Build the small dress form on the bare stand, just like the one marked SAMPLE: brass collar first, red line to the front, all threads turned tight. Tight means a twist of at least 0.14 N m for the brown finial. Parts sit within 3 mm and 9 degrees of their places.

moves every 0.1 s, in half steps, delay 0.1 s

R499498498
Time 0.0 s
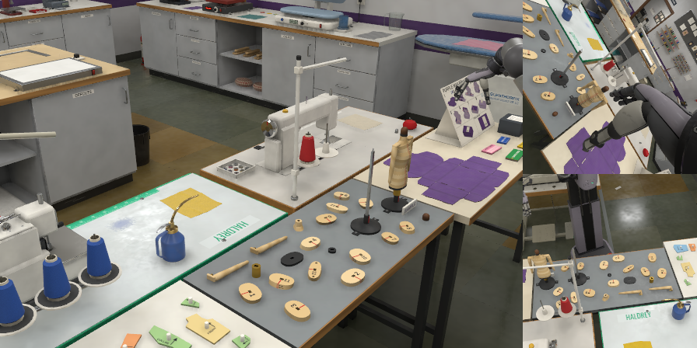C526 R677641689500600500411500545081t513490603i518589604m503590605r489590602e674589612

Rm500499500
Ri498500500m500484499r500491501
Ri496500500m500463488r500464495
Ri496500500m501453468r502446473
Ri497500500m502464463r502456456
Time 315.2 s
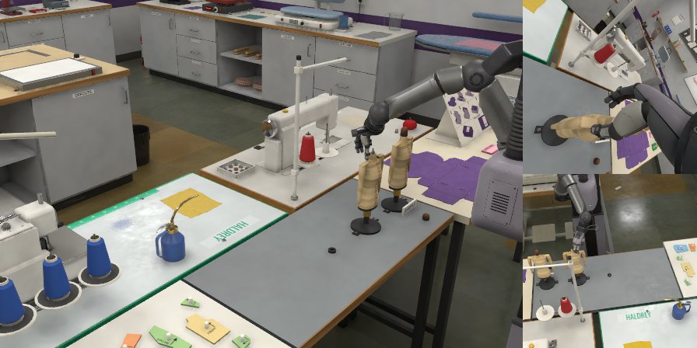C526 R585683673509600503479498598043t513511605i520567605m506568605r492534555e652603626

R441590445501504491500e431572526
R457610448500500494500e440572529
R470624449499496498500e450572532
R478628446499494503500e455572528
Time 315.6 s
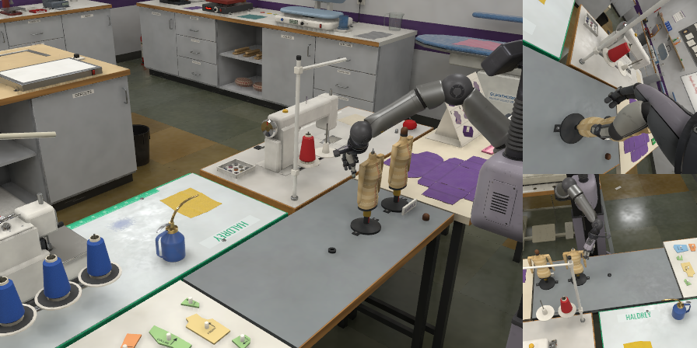C526 R575697665514599504482499598043t513511605i520567605m506568605r492534555e640614631

R481628443498494507500e459574526
R481624437497496510500e462580529
R474622431496498512500e463590527
R469618428497500514500e460602519
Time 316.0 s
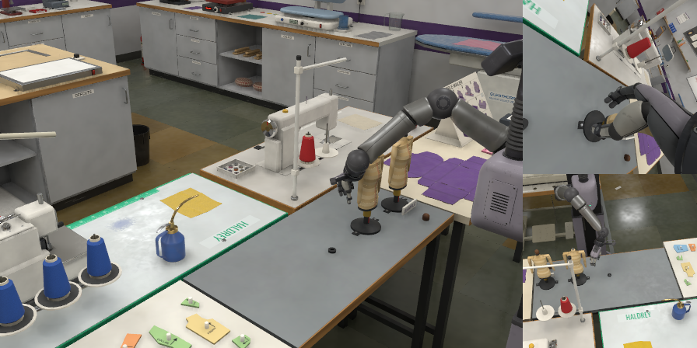C526 R571720655511599503479499598043t513511605i520567605m506568605r492534555e632630636

R462614427495502515500e462612512
R458606428497506514500e468618506
R462594438497506514500e473616502
R467580452498506511500e480608499
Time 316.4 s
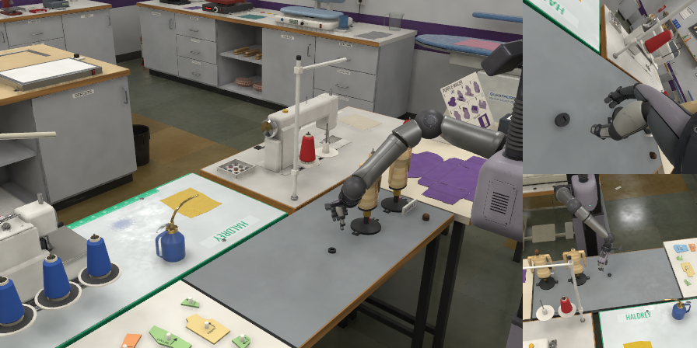C526 R565737644504600501481500598044t513511605i520567605m506568605r492534555e626648638

R479562467e489584498
R489544481500504504500
R494528489
R498518494
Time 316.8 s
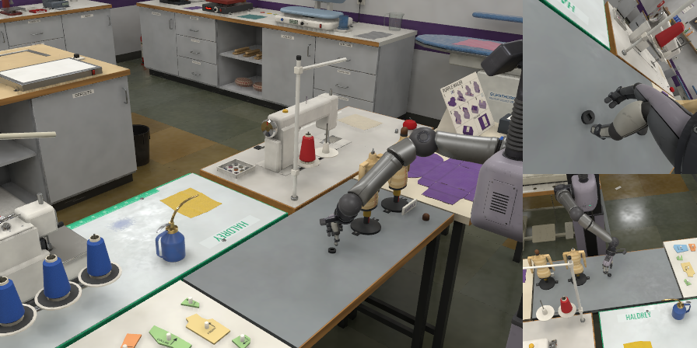C526 R562745640501600500483500599044t513511605i520567605m506568605r492534555e625659637

hold
hold
hold
hold
R500516500t500503500i500497500m500497500
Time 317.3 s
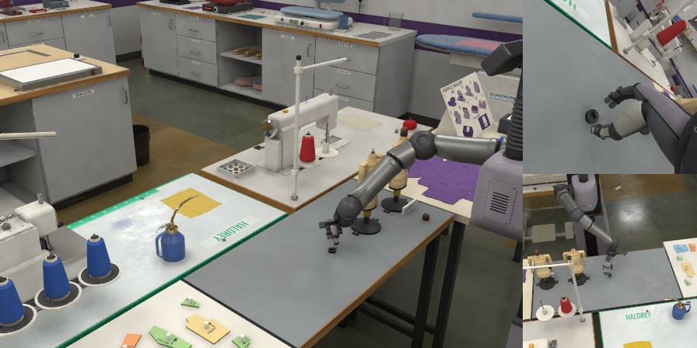C526 R561747640500600500483500599044t513511605i520567605m506568605r492534555e624660637

R501534502t500505499i500498500m500498500
R500544500t500502500i500498500m500497500e501546497
R500542500t500504500i500498500e504546500
R500530500t500502500i500496500m500497500
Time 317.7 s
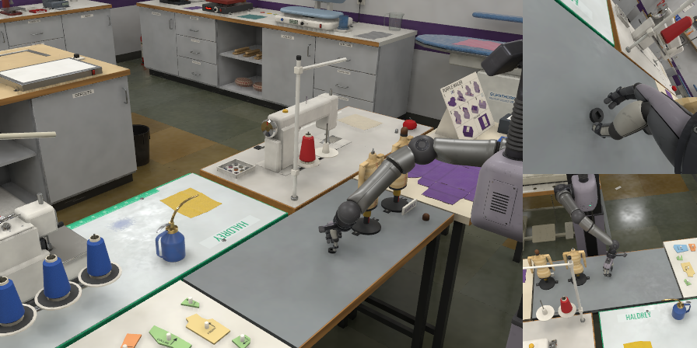C526 R561752640500600500483500599037t513515605i520565605m506565605r492534555e624665636

Rt500504500i500495500m500495500
R500508500t500504500i500495500
Rt500504500i500495500m500496500
Rt499504500i500495500m500496500
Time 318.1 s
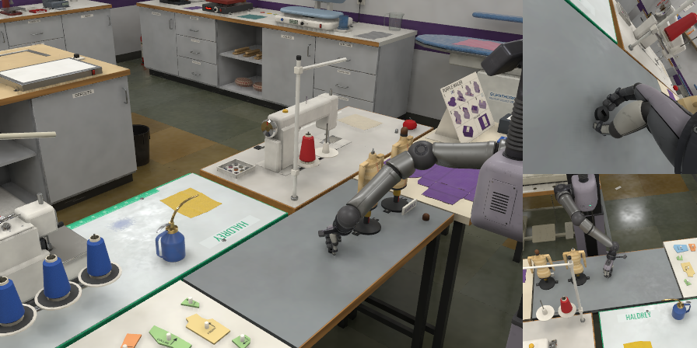C526 R561755640500600500483500599028t513519605i520559605m506560605r492534555e625668636

R502500499t500504500i500495500m500496500
Rt500505500i500495500m500496500
Rt500501500i500499500m500495500
hold
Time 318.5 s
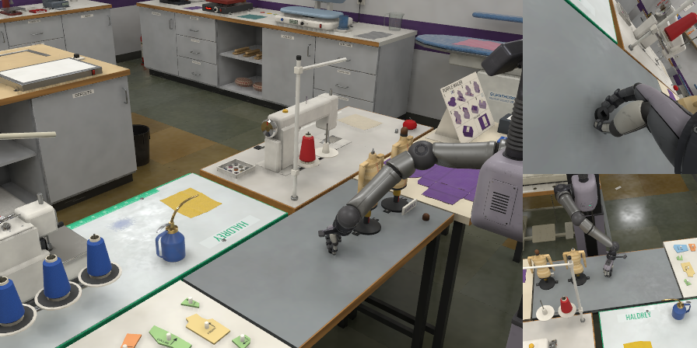C526 R561755640500600500483500599023t513520605i520555606m506556605r492534555e625668636

Rt500505499i499497499m500499500
Rt500510498i499494499m500498499r500500498
Rt500514496i499493498m499497498
R500496500m499496498r500500498
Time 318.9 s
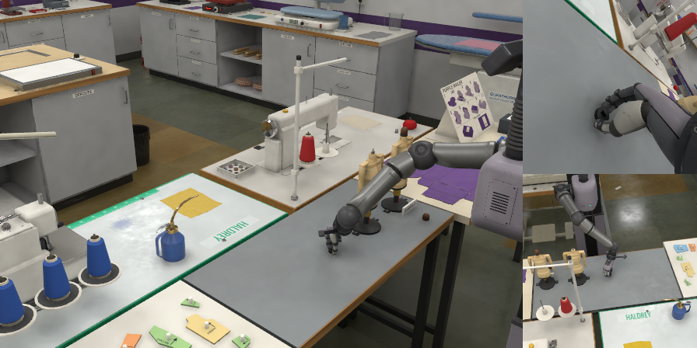C526 R561755640500600500483500599021t513521605i520555606m506555605r492534554e625668636

R501478504500498500500t501513497i499493498m500495498r500500498
R503452507500494500500r500500498
R508422521499486498500m500494498r500500498
R513400536501478497500
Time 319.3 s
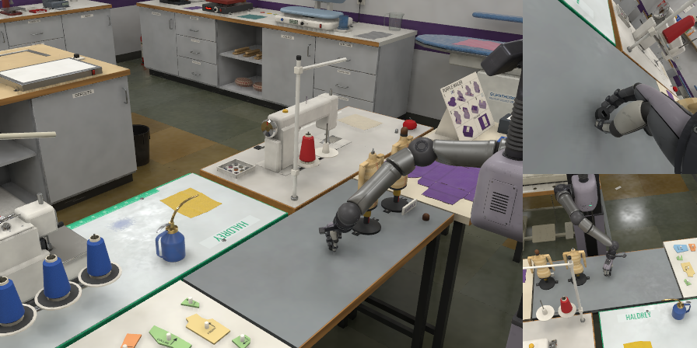C526 R562749641500600500481500598020t512522604i520555605m505556605r492534551e625663639

R516384549500472496500r500500498
R521376556502468495500
R522372558500466496500
R524372557501466497500r500501498
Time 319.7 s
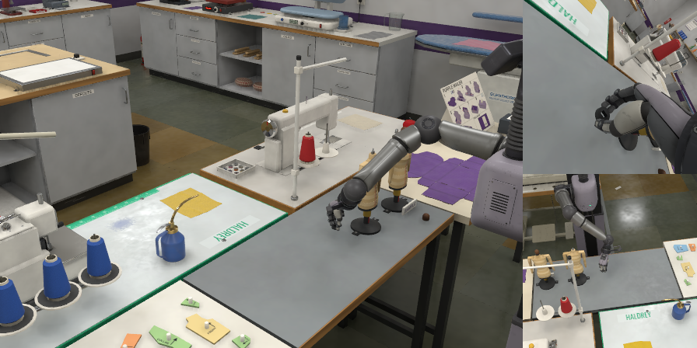C526 R564731650502600501465500594020t512522604i520555605m505555605r492534550e632647649

R526370557501466497500
R527370556502466499500
R529370555500466500500
R529370553498466501500r500501499
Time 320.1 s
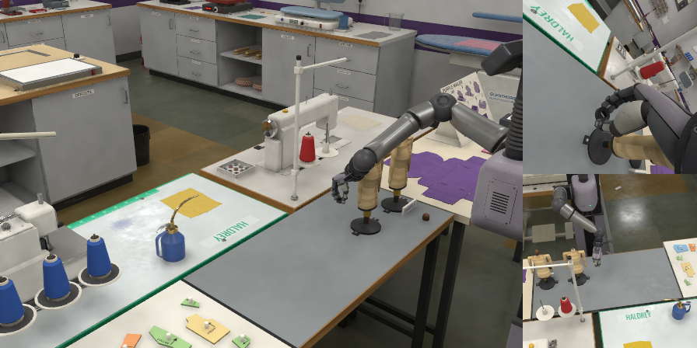C526 R568714658503600502450500587020t512522604i520554605m505555605r492535548e641636655

R534370551498466501500
R541372551499464503500
R553378551499462503500
R566386550499460503500
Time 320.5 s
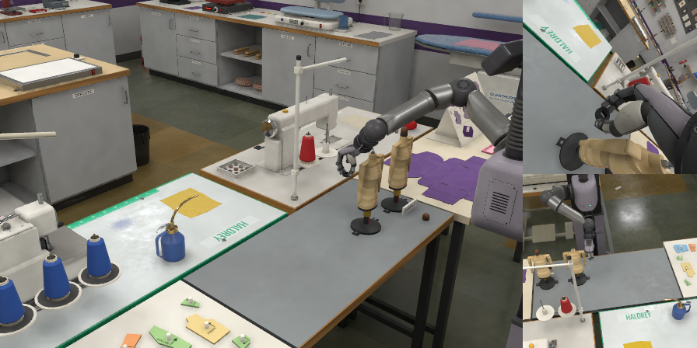C526 R573694666502600501435500576020t512522604i520554605m505555605r492536547e656626662

R582402553498460501500
R592418551498460501500
R590442545498464501500
R579462539499470503500
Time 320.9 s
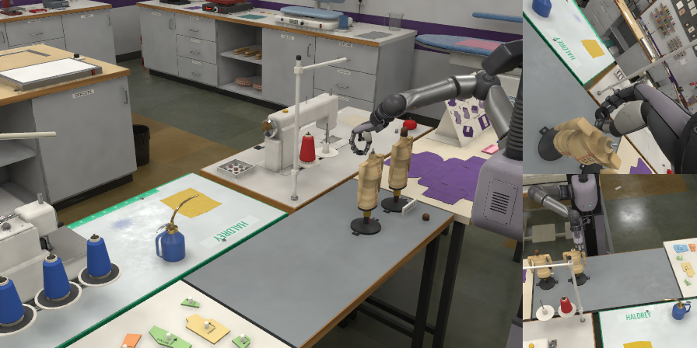C526 R586679675500600501420500560020t512522604i520554605m505555605r492536547e676623668

R560482529500478500500
R539494519500486500500
R523502511
R512506504
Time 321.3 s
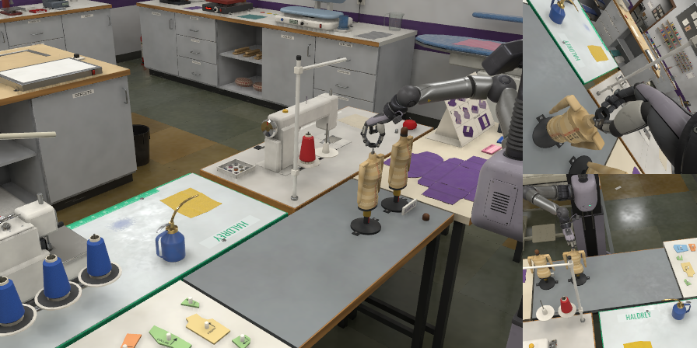C526 R595675680500600500414499550020t512522604i520554605m505555605r492536547e690626672

hold
hold
R499500498
hold
Rt503512497
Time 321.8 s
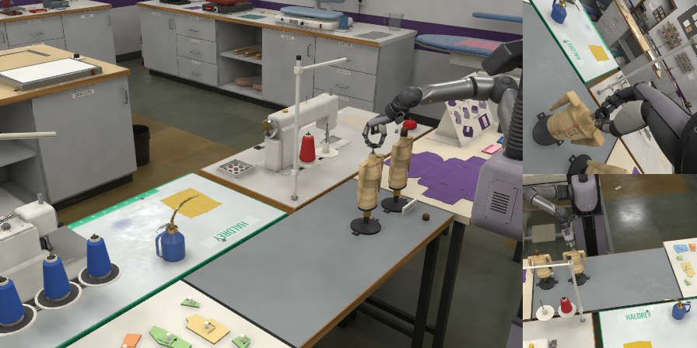C526 R596676680500600500413500550020t512522604i520554605m505555605r492536547e692627672

hold
hold
R498502494
R495506493502500499500
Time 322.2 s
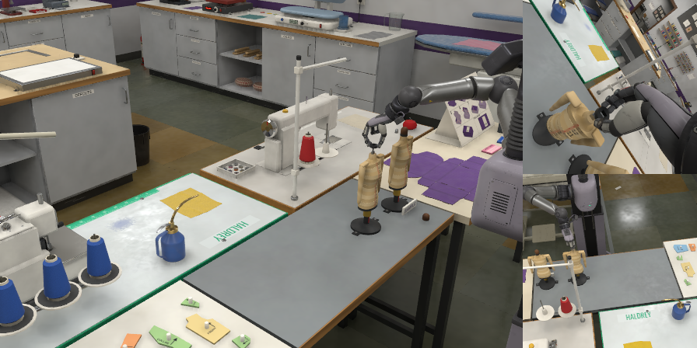C526 R596676680500600500413500550020t514522605i520555605m505555605r492536547e692627672

R495510493
R496512495t500513497
R499514496
R499514496
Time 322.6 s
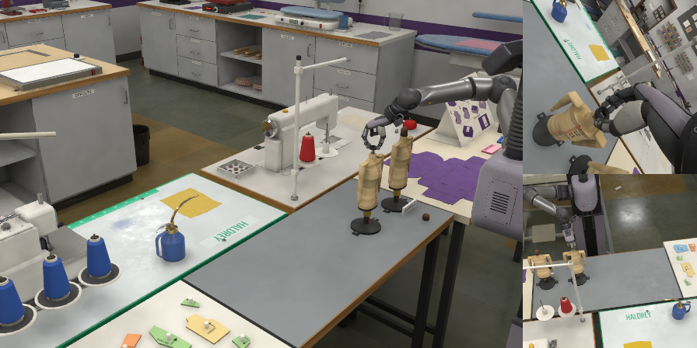C526 R596678679500600501413500550020t514522605i520555605m505555605r492536547e691627672

R501516497
R499516498
R499512498
hold
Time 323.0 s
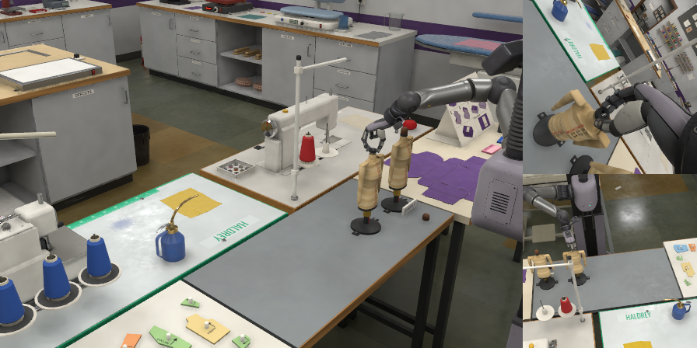C526 R596681679500600501413500550020t513522605i520555605m505555605r492536547e691628673

hold
hold
hold
hold
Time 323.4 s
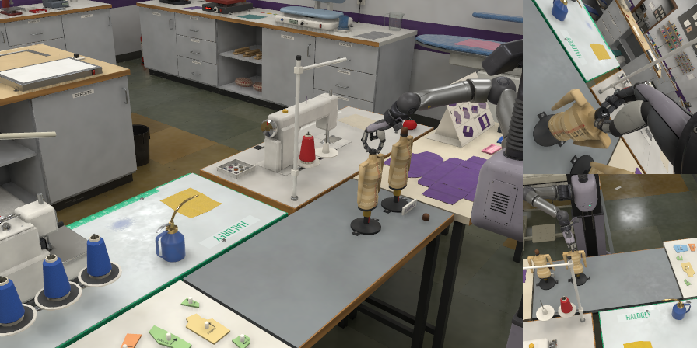C526 R596681680500600501413500550020t513522605i520554605m505555605r492536547e691628673

Rt501512497m500495498
R500502496t500506499i499497499m500498499
R500504496t500499500i500501500m500501500
Rt500498500i500502500m500502500
R499502498t500497500i500503500m500503500
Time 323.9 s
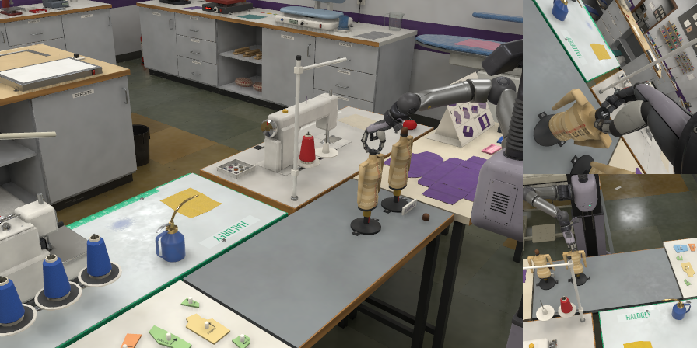C526 R596682679500600501413500550023t512520605i520556606m505556605r492536547e691628673

Rt500496500i500504500m500504500
Rt500493500i500509500m500508500r500499502
Ri500508500m500508500r500498505
Rr500498506
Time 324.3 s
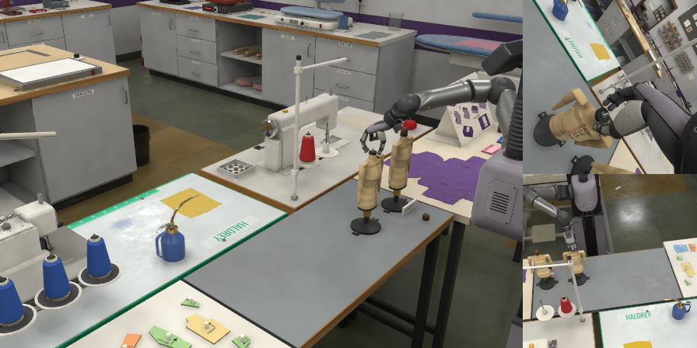C526 R596682679500600501413500550034t512515605i520562606m505562605r492535548e691628673

Rr500499505
Rr500500504
R502496499t500499500i500501500m500501500
R511486507500506500500
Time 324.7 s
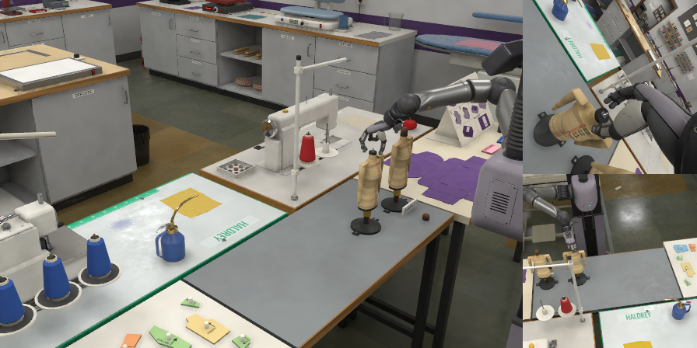C526 R596682679500600501413500550041t512512605i520566606m505566605r492534555e691628673

R525474514500512500500i500501500
R542478516500524500500
R559488514500534500500
R574510509500542500500
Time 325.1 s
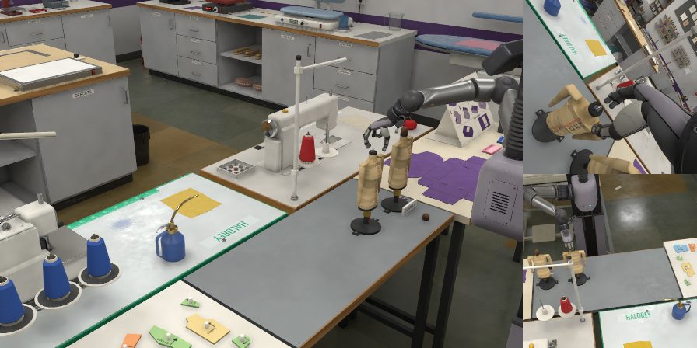C526 R600679682500600501417500556042t512512605i520567606m505567605r492534555e694628673

R583532505500548500500
R590556500501550497500e555530505
R593576497501550497500
R592594500501552497500
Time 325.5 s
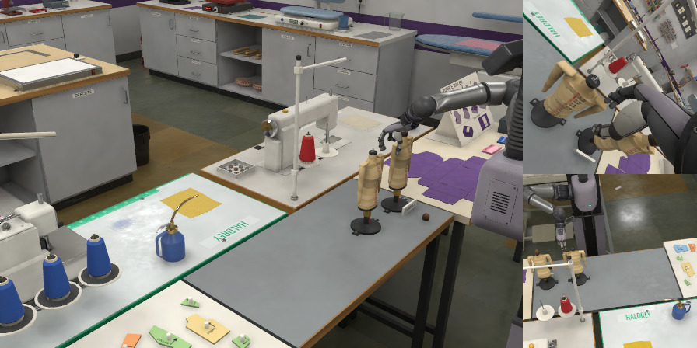C526 R613685683500600501434500575042t512512605i520567606m505567605r492534555e703630672

R588606506499552498500
R581614512500552500500
R575620519500552500500
R575622523502552499500
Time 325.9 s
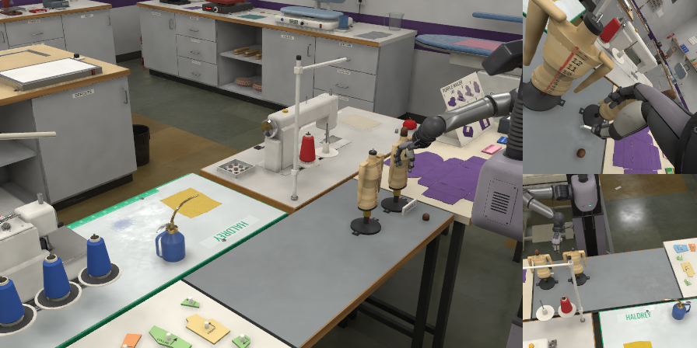C526 R627701684501600500458500591042t512512605i520567606m505567605r492534555e709637674

R574622526501552497500
R575620523500550500500e504550509
R576618525500552500500e502550510
R577616522501552502500
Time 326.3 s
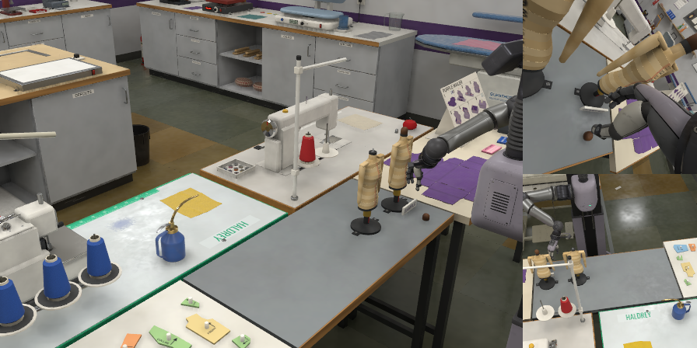C526 R639721688501600500484500599042t512512605i520567606m505567605r492534555e710644676

R579610522501550502500
R571602518501544502500
R559590514501536502500
R541570508500526500500
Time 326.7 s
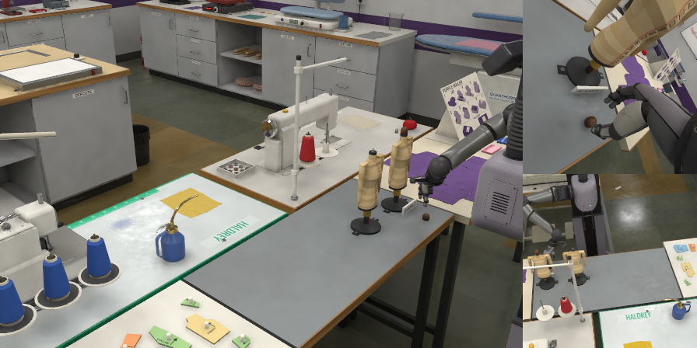C526 R650738692500600500511500599042t512512605i520567606m505567605r492534555e710651677

R526550505500516500500
R511532502
R504520500
hold
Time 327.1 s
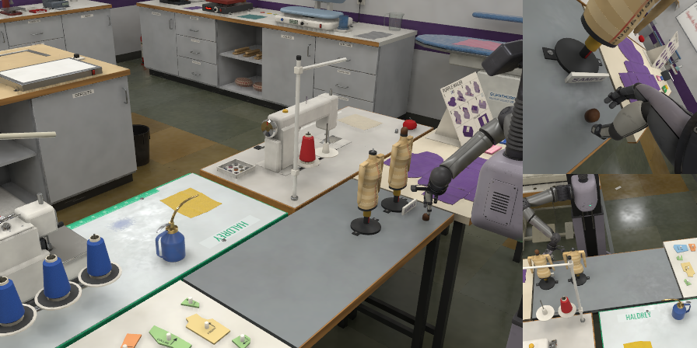C526 R655747693500600500520500598042t512512605i520567606m505567605r492534555e707654678

hold
hold
hold
R497514499t500503500i500497500m500497500
R496528501t501506499
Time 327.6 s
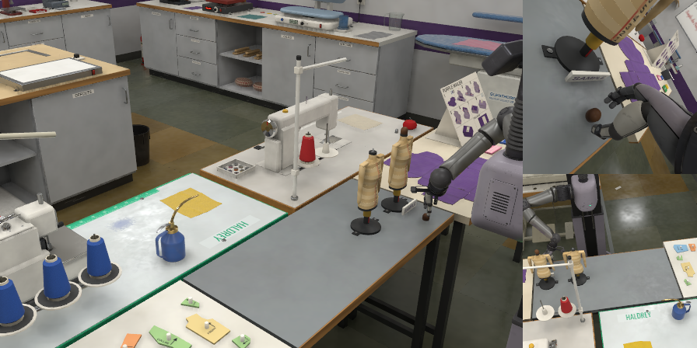C526 R655747693500600500520500598042t512512605i520567606m505567605r492534555e707654678

R496536501t500502500
R496536501t500506499i500497499m500497499
R497526499t500502500i500496500m500497500
R499516498t500504500i500495500m500496500
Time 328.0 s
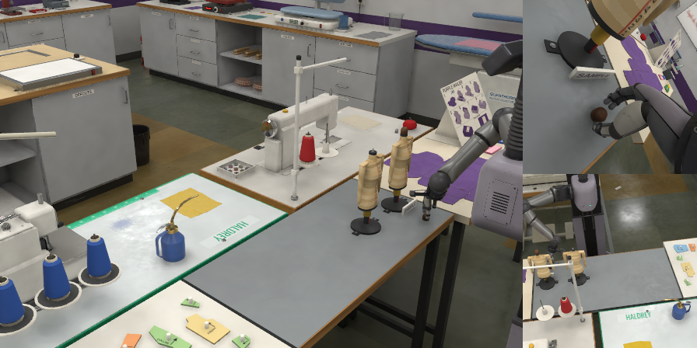C526 R654752693500600500520500598035t513516604i520563605m505564605r492534555e703656679

Rt500503500i500496500m500496500
Rt500504500i500495500m500496500
Ri500495500m500496500
Rt500503500i500495500m500496500
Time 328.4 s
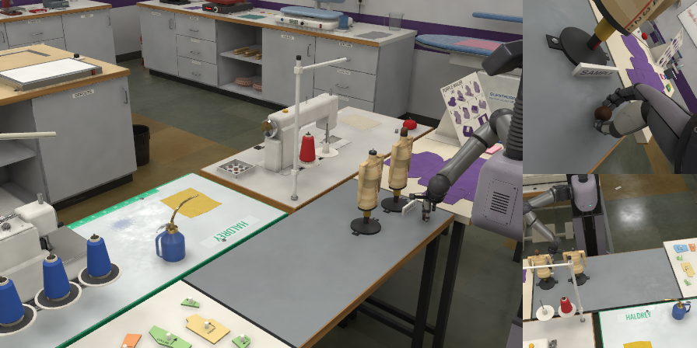C526 R654754693500600500520500598024t513521604i520557605m505558605r492534555e702656679

Rt500504500i500497500m500496500
Rt500499500i499500500m500496501
Ri500501500m500496501
Rt501507499i499495499m500498499
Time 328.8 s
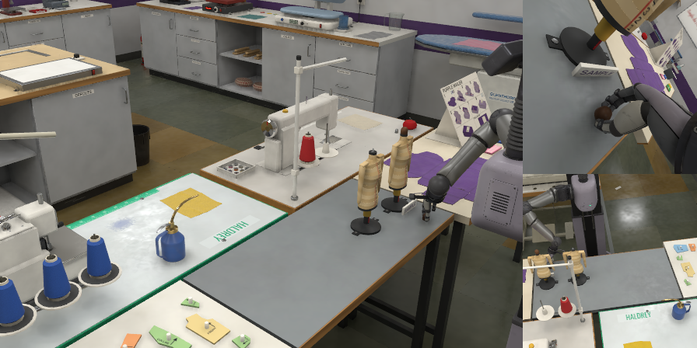C526 R654754693500600500520500598022t512521605i520556606m505555606r492534555e702656679

Rt501517495i499491497m500496497r500500498
Rt501519495i499491498m500496497
R497496499t501516495m500495497r500500497
R495476498i499491498m500493498
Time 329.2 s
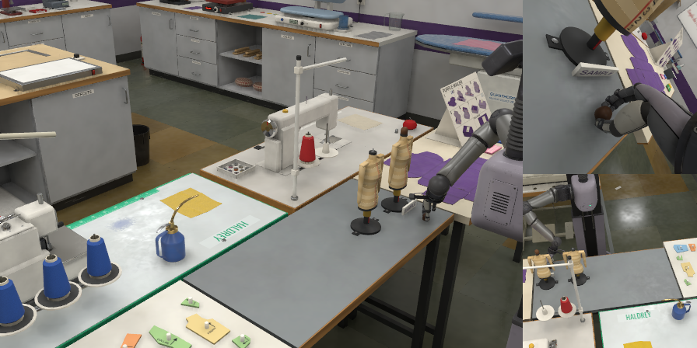C526 R654754693500600500520500598019t512523604i520555605m505554605r492534554e702656679

R485454495t502515496i498490497r500500498
R469426492m500492497r500500498e513476495
R450408487t503516496i498489497r500500498e499468496
R434394484501500497500t503517495r500500498e482460498
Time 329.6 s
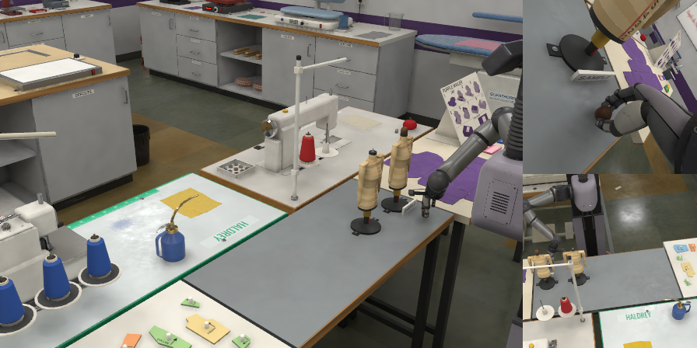C526 R652747693500600500520500598018t512523604i520554606m505554605r492534551e703653679

R423388482t503518494r500500498
R419384479t502519494r500500498
R419382479i498489496r500501498
R421382478m499492497
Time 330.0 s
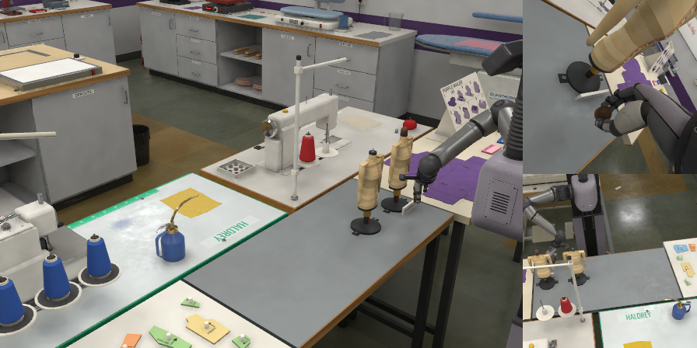C526 R642732691501600500520500598018t513523604i520554606m505554605r492534549e699647679

R423380478t503519494
R423380478t503520493r500501499
R425380477
R425378477t503521493i498488496e456448480
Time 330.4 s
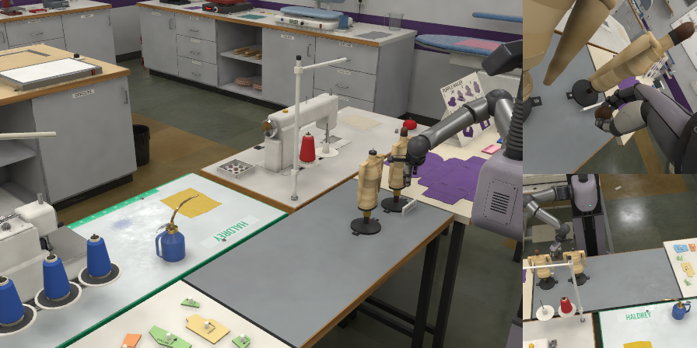C526 R628711687501600500520500598018t513523604i520554606m505554605r492536547e690636676

R427378476m500491496e456452478
R427378476i498487496
R424382475t502522492
R418390475
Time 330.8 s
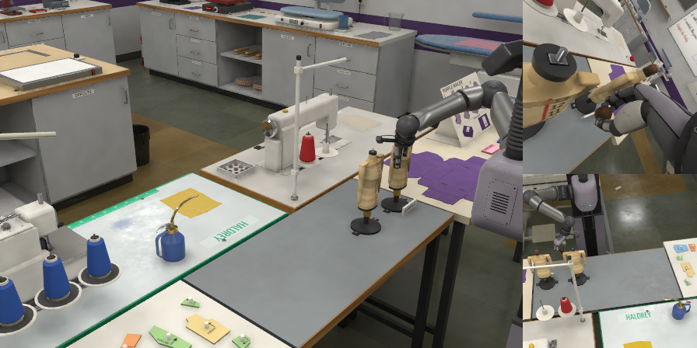C526 R618695685501600500520500598018t513524604i520554606m504554605r492536547e685630674

R411402474499500503500
R414422477
R423444478
R442466483
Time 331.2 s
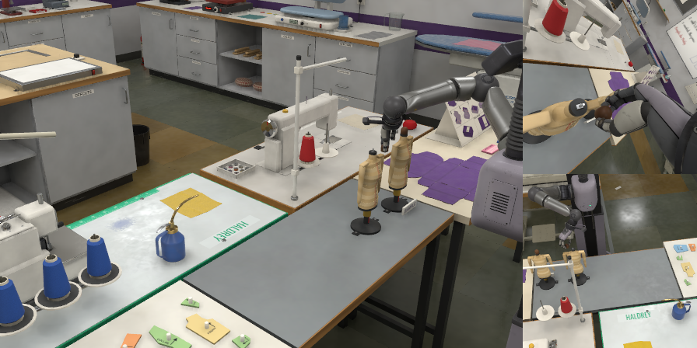C526 R605679682501600500520500598018t513524604i520554606m504554605r492536547e674624669

R459484488
R476496492
R487502494
R494504496
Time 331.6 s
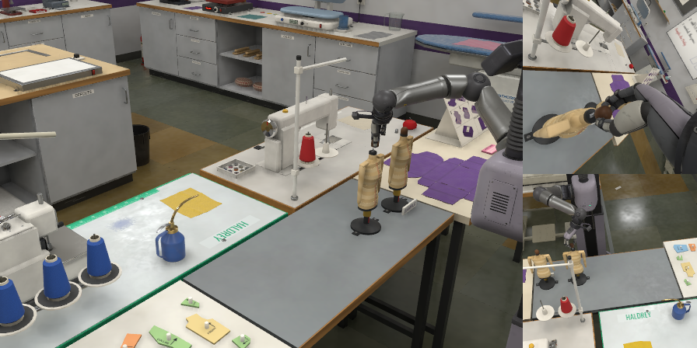C526 R597675680500600500520500598018t513524604i520555606m504554605r492536547e667622665

hold
hold
hold
hold
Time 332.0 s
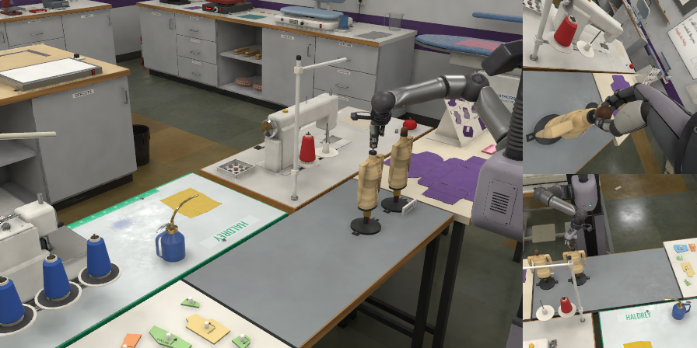C526 R596676679500600500520500598018t513524604i520555606m504554605r492536547e667623665

R499502498503500503500
R499504498505500507500
R499508498505500507500
R501510497
R501512497
